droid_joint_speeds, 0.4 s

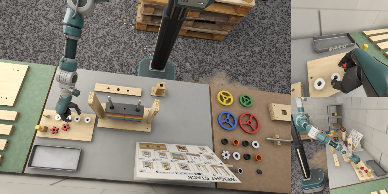R joints 67 61 -107 54 106 -9 38, 630 -504 90, 29 36 -89, 77 -64 -1, 25, tips 15 19 124, 15 74 125, 6 43 75, -10 40 66, -22 39 59. Torso joints 760. Base. Camera 791 -202 933, -35 7 -93, -8 99 10

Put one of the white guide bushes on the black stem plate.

[-0.16, -0.05, 0.21, -0.10, 0.15, -0.03, -0.25, 0.74, 0.000, 0.000, 0.000, 0.000, 0.000, 0.000, 0.000, 0.000, 0.000, 0.000, 0.000, 0.000, 0.000, 0.000, 0.000, 0.000, 0.000, 0.000, 0.000]
